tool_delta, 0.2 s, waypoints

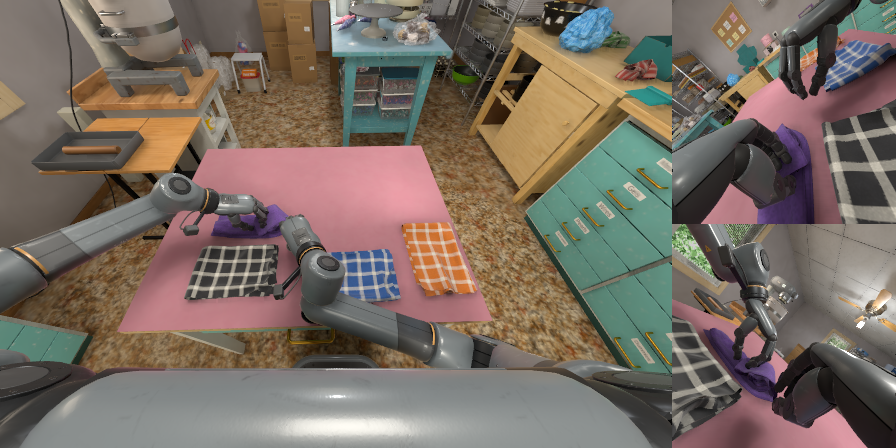R -121 512 328, -22 85 48, -38 -53 76, 6, tips 17 35 123, 25 58 125, 6 58 125, -14 59 121. L -244 550 389, 11 99 4, -90 11 -43, 17, tips 17 -33 122, 25 -66 124, 6 -67 124, -14 -65 121. Base. Head 0 54. Camera 695, 0 81 58, 100 0 0

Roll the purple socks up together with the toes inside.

R500500500500500500501t500500500i500499500m500500500r500500500 L500495502516501500493t500498502i500506501m500507501r500506500 B500500500 E500499
